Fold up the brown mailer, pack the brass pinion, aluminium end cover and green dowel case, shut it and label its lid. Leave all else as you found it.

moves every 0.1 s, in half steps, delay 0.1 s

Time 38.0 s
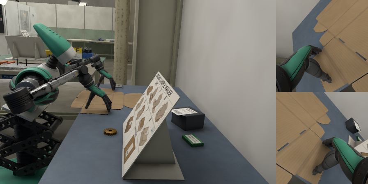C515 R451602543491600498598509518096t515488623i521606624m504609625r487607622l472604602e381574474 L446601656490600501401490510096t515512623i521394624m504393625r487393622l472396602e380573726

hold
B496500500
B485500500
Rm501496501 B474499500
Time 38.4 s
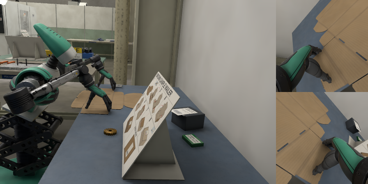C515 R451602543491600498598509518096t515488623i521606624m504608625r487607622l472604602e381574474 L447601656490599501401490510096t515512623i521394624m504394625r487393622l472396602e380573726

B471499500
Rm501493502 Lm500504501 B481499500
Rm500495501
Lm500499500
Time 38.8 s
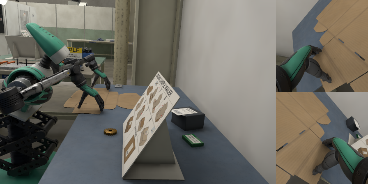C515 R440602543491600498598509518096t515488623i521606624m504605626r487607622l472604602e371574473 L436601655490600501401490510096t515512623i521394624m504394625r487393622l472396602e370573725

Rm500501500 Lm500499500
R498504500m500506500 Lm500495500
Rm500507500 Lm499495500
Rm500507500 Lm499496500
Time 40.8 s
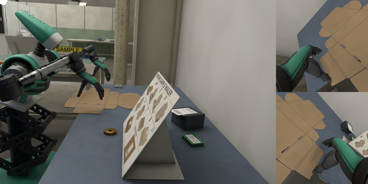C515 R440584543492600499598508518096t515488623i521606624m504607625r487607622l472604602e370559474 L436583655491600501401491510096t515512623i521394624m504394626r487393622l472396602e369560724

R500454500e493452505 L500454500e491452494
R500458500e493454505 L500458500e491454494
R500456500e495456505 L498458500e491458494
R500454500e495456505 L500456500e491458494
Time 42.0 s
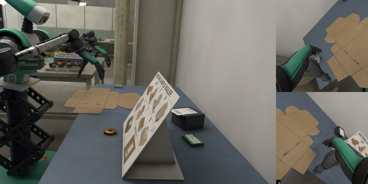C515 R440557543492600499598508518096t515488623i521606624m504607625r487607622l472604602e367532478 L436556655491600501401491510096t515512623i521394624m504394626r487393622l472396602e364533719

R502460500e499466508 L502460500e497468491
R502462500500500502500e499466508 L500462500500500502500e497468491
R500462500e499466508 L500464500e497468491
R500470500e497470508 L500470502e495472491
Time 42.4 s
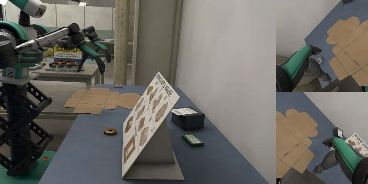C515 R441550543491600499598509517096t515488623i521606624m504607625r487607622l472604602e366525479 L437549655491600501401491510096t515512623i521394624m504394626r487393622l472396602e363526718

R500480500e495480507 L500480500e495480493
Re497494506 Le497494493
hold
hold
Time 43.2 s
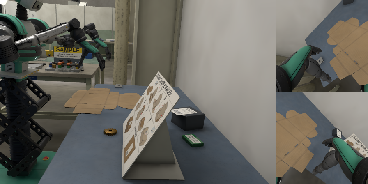C515 R441547543491600499598509517096t515488623i521606624m504607625r487607622l472604602e366523480 L437545656490600501401490510096t515512623i521394624m504394626r487393622l472396602e363524717

Rt523515503i501507497m500504500r500501500
Rt552544494i503523487m500514497r499510496l499503498
Rt558573475i505532479m500529490r498521491l496505496
Rt531589456i505529478m500538481r496525486l491512490
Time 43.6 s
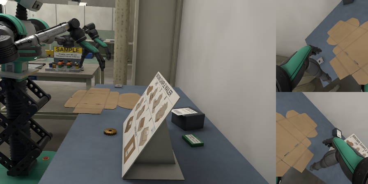C515 R441546543491600499598509517095t539502625i522612621m504612624r487609621l472605602e366523480 L437545655490600501401490510096t515512623i521394624m504394626r487393622l472396602e363524717

Rt492577456i503517485m500526486r496526482l489518483
Rt478548470m500516488
Rt483519489i500505495m500507493r499510490l496509491
Rt491506498r499504495
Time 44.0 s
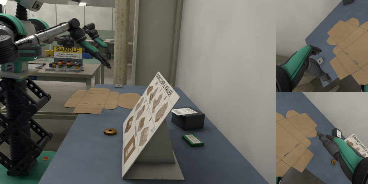C515 R441546543491600499598509517028t561601575i526638603m504650606r483642601l461621588e366523480 L437545655490600501401490510096t515512623i521394624m504394626r487393622l472396602e363524717

Ri500501498l499502497 Lt500501500i500499500
Ri500501499 Lt500505498i500494497m500497498r500500499
Ri500500499 Lt497513494i500486492m500490494r500494496l500497498
Ri501504495 Lt500519488i500479486m500486490r500490493l500493495
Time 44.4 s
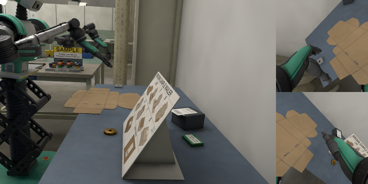C515 R441546543491600499598509517028t556604574i526640602m504653602r482645597l460623585e366523480 L437545655490600501401490510096t515515622i521393624m504392625r487393621l472396602e363524717

Lt502519486i500479484m500480485r500481487l498485488
Rl500499501 Lt503513489r500486490l498484486
Lm500490493
Lt498502497m500496497r500493494
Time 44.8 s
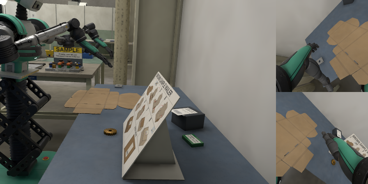C515 R441546543491600499598509517029t556604574i527643597m504653602r482645597l460623585e366523480 L437545655490600501401490510096t516535609i521372609m504373611r487376610l471383592e363524717

Ll499496495
R503510496500496498500 L498508489t499496503i500504504m500505504r500505504l502504505
R515546484503484492500 L490534460500504498500t500491508i500510508m500511509r500512510l502510510
R527582470508472487500 L482562428501506496500t500488509i500513510m500512510l502511511
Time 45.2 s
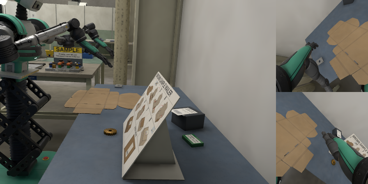C515 R441547542491600499598509518029t556604574i527643597m504653602r482645597l460622586e365523480 L437546655490600501401490510096t515536607i521371608m504370609r487371606l470378587e363524716

R535600461511466484500 L478576411499508496500t500489508i500513510m500512509r500512508l500512509
R539602460511466482500 L479576409499506496500t500492505i500512508m500513508r500513508l500506505
R540602464509466481500 L478576411499506496500i500512507m500512507r500508505l500504503
R542602466509466481500 L478576413499508496500t500497502i500508504m500506503r500505503l500503502
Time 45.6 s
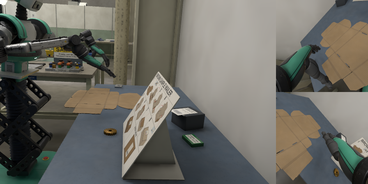C515 R448564537500600504592498538029t556604574i527643597m504653602r482645597l460622586e357525476 L433559640493600501401493514096t515523617i521386620m504386621r487387618l472393600e367532712

R544602467511466482500 L478576413499508494500t500496502m500504501r500502501
R546604467511468482500 L478576413499508494500t500493504m500501501
R550604470511468482500 L478576411499508494500t500498500i500503501m500503501
R552602470509466481500 L478576413499506496500t500502498i500499500m500500501l500499499e519544448
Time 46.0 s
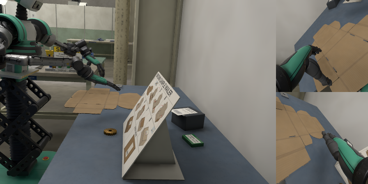C515 R458587530511598514578483560029t556604574i527643597m504653602r482645597l460622586e358535480 L429576620497600501402497520096t515516621i521394624m504393625r487393622l472396602e373544701

R553600472509466481500 L478576413499506496500t500497502i501500500l500499500e517542444
R548588478509470483500 L480568424499506496500t500483505i500507502m500504501e512538449
R528556488504482488500 L488540453t501464506i500517504m500510501l500501501
L494514485t500501500i500499499m500499499
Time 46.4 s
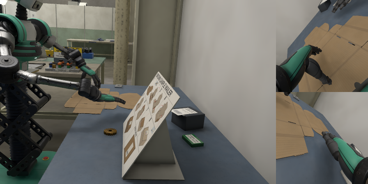C515 R467604526517596523563471572029t556604574i527643597m504653602r482645597l460622586e365546490 L426589605499600501403499524096t515512623i521396625m504394626r487393622l472394601e375550692

Lt500510498i500494498m500497499r500502500
Lt500518497i500489497m500494499r500501500
R500500500500500500500
Lr500499500
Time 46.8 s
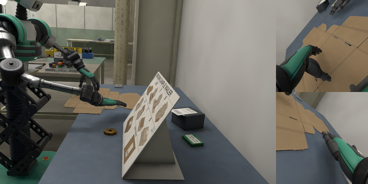C515 R469607525519595523560470574029t556604574i527643597m504653602r482645597l460622586e367548492 L425591603500600500403500524096t515510624i521396624m504395625r487394622l472396602e375551691

Lt500501500
L502500498
hold
hold
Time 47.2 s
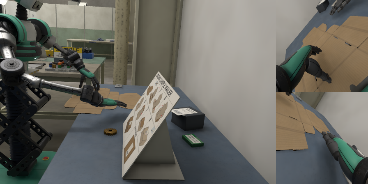C515 R469607525519595524560470574029t556604574i527643597m504653602r482645597l460622586e367548492 L425591603500600500403500524096t515512623i521394624m504394625r487393622l472396602e376551691

hold
Le494506499
Le479530490
Le463554480
Le452566470
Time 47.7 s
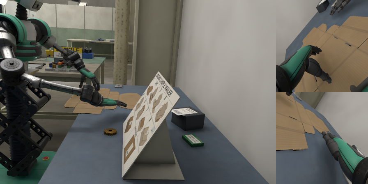C515 R469607525519595524560470574029t556604574i527643597m504653602r482645597l460622586e367548492 L426591603500600500403500524096t515512623i521394624m504394625r487393622l472396602e372557689

Le449564463
Le448560459
Le447558453
L498500502e444556446
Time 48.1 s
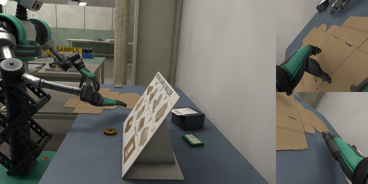C515 R469607525519595524560470574029t556604574i527643597m504653602r482645597l460622586e367548492 L426591603500600500403500524096t515512623i521394624m504394625r487393622l472396602e364566683

Le443550442
L498502502502500500500e459534455
Le480514476
hold
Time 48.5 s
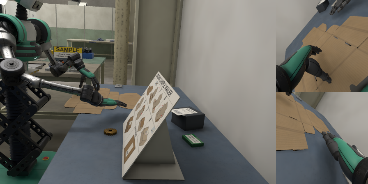C515 R469607525519595524560470574029t556604574i527643597m504653602r482645597l460622586e367548492 L425591603500600500403500524096t515512623i521394624m504394625r487393622l472396602e354575672

R500498500
hold
hold
hold
Re496516510
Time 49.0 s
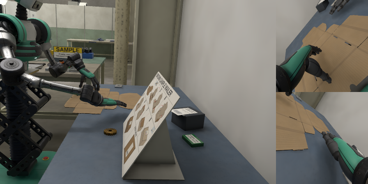C515 R469607525519595524560470574029t556604574i527643597m504653602r482645597l460622586e367548492 L426591603500600500403500524096t515512623i521394624m504394625r487393622l472396602e354576672

R500500502e493530517
Re494536525
Re495534528
Re497532530 L500498500
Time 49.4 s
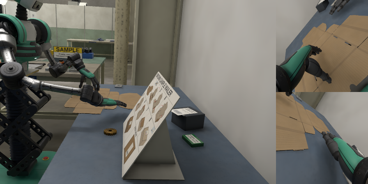C515 R469607525519595524560469574029t556604574i527643597m504653602r482645597l460622586e366554496 L426591603500600500403500524096t515512623i521394624m504394625r487393622l472396602e354576672

R500500502e499534532
Re499528528
hold
hold
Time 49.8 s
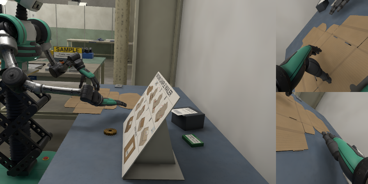C515 R469607525519595524560469574029t556604574i527643597m504653602r482645597l460622586e366559501 L426591603500600500403500524096t515512623i521394624m504394625r487393622l472396602e354576672

hold
R505512507500496498500 L506506499
R510524514503492496500 L512514500498500498500
R515532519504490499500 L512526502
R517530517502492498500 L506536503500500500500
